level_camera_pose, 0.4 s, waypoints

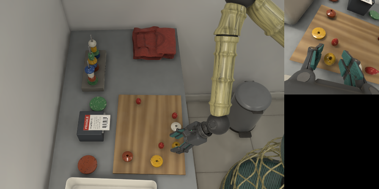R 140 1175 514, -61 79 0, 0 -1 100, 57. Base. Camera 1234, -1 84 55, 100 1 0
R535794379439579500500499600057 B500500500

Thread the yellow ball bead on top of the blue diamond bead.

R534798379439579500500499600057
